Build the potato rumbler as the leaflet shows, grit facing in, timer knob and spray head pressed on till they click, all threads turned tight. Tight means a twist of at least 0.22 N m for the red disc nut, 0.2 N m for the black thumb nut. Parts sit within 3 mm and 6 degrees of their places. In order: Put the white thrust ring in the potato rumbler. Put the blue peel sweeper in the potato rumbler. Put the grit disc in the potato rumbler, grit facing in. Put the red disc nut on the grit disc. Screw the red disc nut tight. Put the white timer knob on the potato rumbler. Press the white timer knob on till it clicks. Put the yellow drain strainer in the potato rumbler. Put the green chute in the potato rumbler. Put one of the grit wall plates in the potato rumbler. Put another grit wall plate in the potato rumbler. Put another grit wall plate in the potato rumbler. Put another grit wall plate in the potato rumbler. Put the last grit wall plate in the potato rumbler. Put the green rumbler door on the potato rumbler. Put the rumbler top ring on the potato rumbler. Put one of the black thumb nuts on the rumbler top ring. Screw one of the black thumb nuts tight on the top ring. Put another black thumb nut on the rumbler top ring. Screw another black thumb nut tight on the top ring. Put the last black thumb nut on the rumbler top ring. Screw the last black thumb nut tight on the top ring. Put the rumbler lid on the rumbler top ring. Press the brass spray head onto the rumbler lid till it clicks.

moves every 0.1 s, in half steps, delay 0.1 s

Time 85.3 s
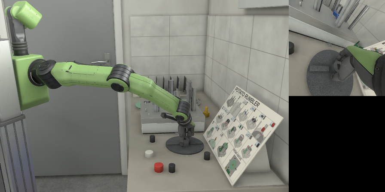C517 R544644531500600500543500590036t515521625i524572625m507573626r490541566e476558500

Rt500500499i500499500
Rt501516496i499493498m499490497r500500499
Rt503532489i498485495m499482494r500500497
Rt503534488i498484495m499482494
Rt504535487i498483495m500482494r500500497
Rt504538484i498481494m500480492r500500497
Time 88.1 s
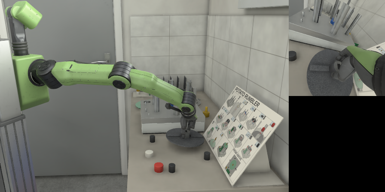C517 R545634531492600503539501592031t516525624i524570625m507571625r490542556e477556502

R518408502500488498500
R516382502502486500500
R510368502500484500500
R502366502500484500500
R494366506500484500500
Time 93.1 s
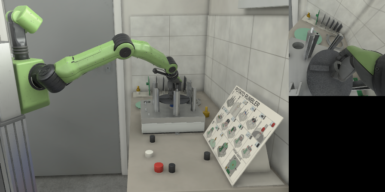C517 R538611602501600500542500591031t516525624i524570625m507571625r490542556e475535541

R500516500t505543480i497477492m499477491r500501500e500522502
hold
hold
hold
hold
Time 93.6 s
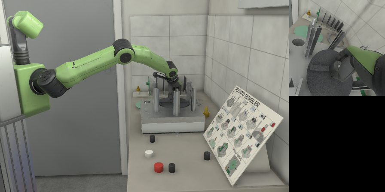C517 R538615602501600500542500591031t516525624i524570625m507571625r490543556e475538541

R500500500t503532488i498483495m499483494
Rt501510498i499495499m500495499
Rt500499500i500501500m500501500
R498498500500500500500t500498500i500502500m500502500
Rt500497500i500503500m500503500
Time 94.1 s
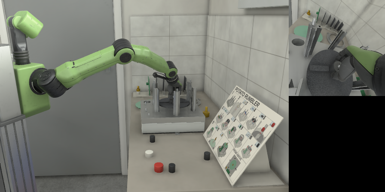C517 R538615602501600500543500590035t516522624i524571625m507573626r490543556e475538541

R498500500t500496500i500504500m500504500
Rt500490500i499510500m500509500r500498505
Rt500493500i499507500m500506500r500499505
Ri499503500m500502500r500499505
Rr500499505
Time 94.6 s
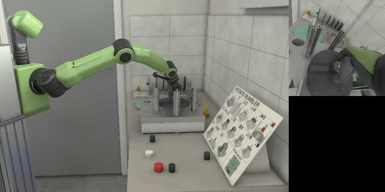C517 R538615602501600500543500590051t515514624i524580625m507581626r490542559e475538541

R500498500t500501500i500499500r500499505
R500486500500496500500r500499504
R500472502500492500500
R500454502500490500500
R500448500500488500500
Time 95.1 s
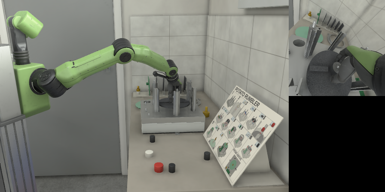C517 R538612602501600500540500592051t516514624i523579625m507580626r490541565e475537541

R498454500500490500500
R500466500500494500500
R500482500
R500496500500498500500
hold
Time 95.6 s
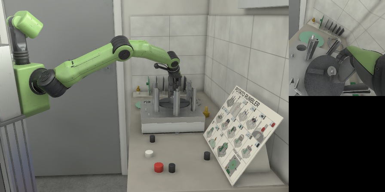C517 R538602602501600500534500594050t516514624i523579625m507580626r490541566e473535541

hold
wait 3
R500502500
hold
hold
R498496500t499499500i500501500
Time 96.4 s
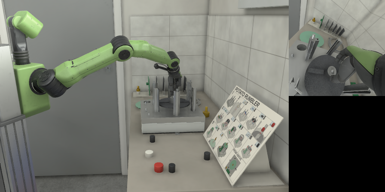C517 R538603602501600500533500594050t516514624i523579625m507580626r490541566e473535541

R492480498500494502500
R486460494500488502500
R476434492500478504500
R466416488502472504500
R458408489502468502500
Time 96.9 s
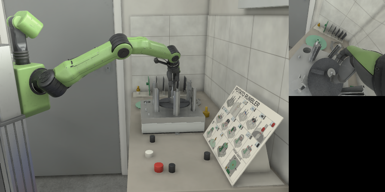C517 R535593601499600500522500597051t515514624i524580625m507580626r490541566e472532540

R454408489500466502500
R452410491500466500500
R452416491500466498500
R458430491500472496500
R468450492500480498500
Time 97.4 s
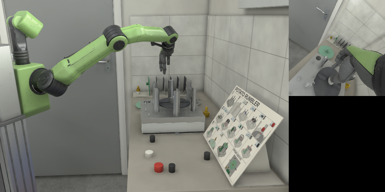C517 R523570598500600501493499600052t515514624i524580625m507580626r490541566e468523536

R482474496498490498500
R494492500498496500500
hold
hold
B500500499
B500500491
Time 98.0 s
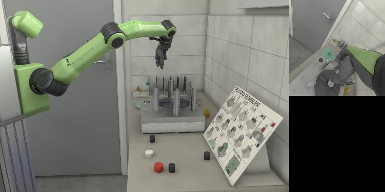C517 R520565597501600500486500599052t515514624i524580625m507580626r490541566e465520536

B500500477
R502500496 B500500459
B500500445
B500500435
R500500498 B500500429
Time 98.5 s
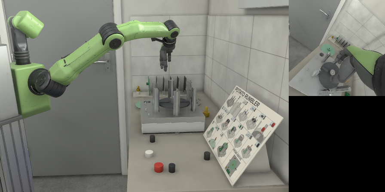C517 R525565580501600500496500600052t515514624i524580625m507580626r490541566e465521524

B500500428
B500500430
B500500436
B500500447
B500500462
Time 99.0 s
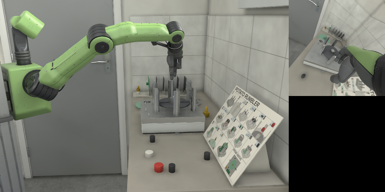C517 R530565534501600500521500598052t515514624i524580625m507580626r490541566e457521496

R500498504500500500500 B500500478
R500500506
R500500506
hold
hold
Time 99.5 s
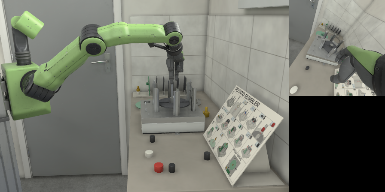C517 R529565522501600500529500596052t515514624i524580625m507580626r490541566e454521488

hold
R500520488500496500500
R500542474500492502500
R497570458502486504500
R495586446504482504500
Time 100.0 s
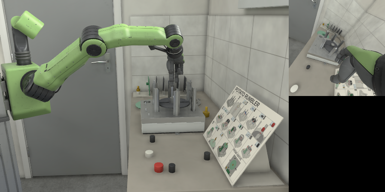C517 R529571518500600500525500597052t515514624i524580625m507580626r490541566e456525485

R491596440504480504500
R487598440504482504500
R483596442504482502500
R479594442504482502500
R477594442506484500500
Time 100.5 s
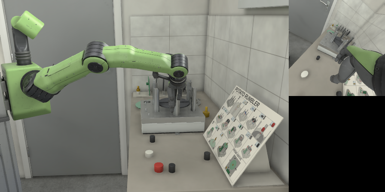C517 R526596503497600504508496600052t515514624i524580625m507580626r490541566e459539475

R473594442506486500500
R469594442506486500500
R465592442506486498500
R461590441506486498500
R459586443506488498500
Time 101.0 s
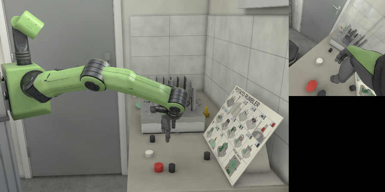C517 R518621488497599510495490599052t515514624i524580625m507580626r490541566e457552465

R465568454504492498500
R474550468502494498500
R486524484500496498500
R494508494
R500500500
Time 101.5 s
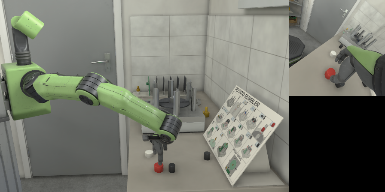C517 R511634479498599513488487598052t515514624i524580625m507580626r490541566e456559461

hold
hold
R500508500500506500500
R502520498500512500500
R502532498500518500500
R500540500500522500500
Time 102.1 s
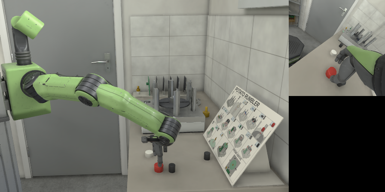C517 R511636479498599512492488599052t515514624i524580625m507580626r490541566e455559460

R500538500500520500500
R500528500500514498500
R500514500500508498500
hold
hold
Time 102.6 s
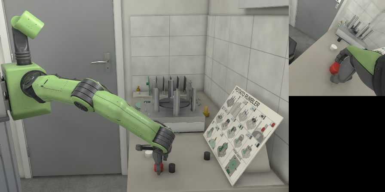C517 R511644479501599512507488599052t515514624i524580625m507580626r490541566e452562457

Rt500504500i500496500m499495499
Rt500505500i500495500m499494499
Rt500505500i500495500
Rt500504500i500495500m500495500
Rt500504500i500495500m500496500
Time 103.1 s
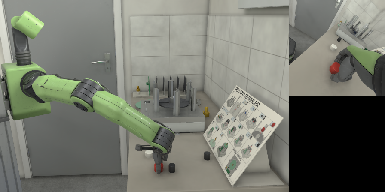C517 R511644479501599512507488599041t515519624i523574625m506574625r490541566e452562456

Rt500504500i500495500m500496500
Rt500504500i500495500m500496500
Rt500504500i500495500m500496500
Ri500498500m500499500
Rt501514497i499495498m500495498r500500498
Rt502523493i499491497m500491496r500500497
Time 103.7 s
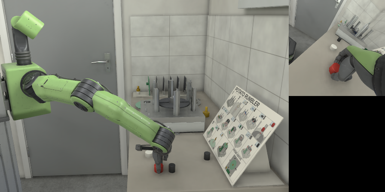C517 R511644479501599512507488599033t515521625i524569626m506570625r490541566e452562456

Rt503526492i499488497m500489496
Ri499486497m500488496r500500497
Rt502524493r500500497
hold
Rr500500497
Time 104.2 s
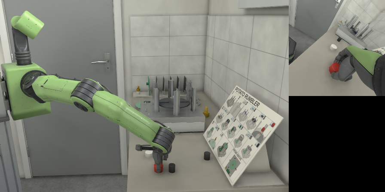C517 R511644479501599512507488599030t515524624i525569625m506569625r490541561e452562456

hold
hold
Rr500501498
hold
hold
Ri497487496r500501499
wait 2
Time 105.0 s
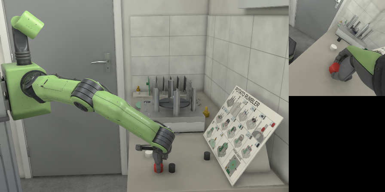C517 R511644479501599512507488599030t515524624i524569625m506569625r490542556e452562456

R500488502500494500500
R500478502500488500500
R500466500500482500500
R500458500500480500500
R500460500500482500500
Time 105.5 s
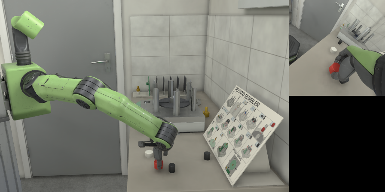C517 R511638479499599513496487599030t515524624i524569625m506569625r490542556e454560459

R500470502500486500500
hold
hold
R498498500
hold
R500498500
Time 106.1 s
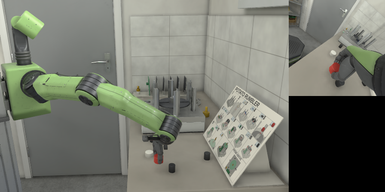C517 R511634479499599513489487599030t515524624i524569625m506569625r490542556e455559461

hold
R500496500
R500488500e502488502
R500480502e502478502
R498472502e500470502
R498466500e500466500
R498456500e500458502
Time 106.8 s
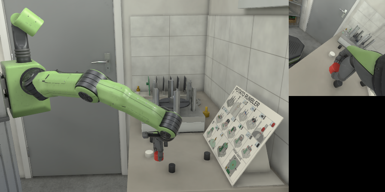C517 R511629479499599513489487599030t515524624i524569625m506569625r490542556e455553461

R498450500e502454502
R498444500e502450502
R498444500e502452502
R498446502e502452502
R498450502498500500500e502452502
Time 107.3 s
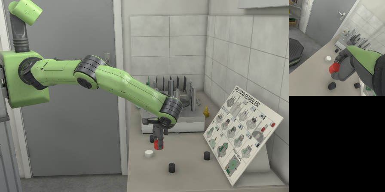C517 R512615479498599513489487599030t515524624i524569625m506569625r490542556e455540461

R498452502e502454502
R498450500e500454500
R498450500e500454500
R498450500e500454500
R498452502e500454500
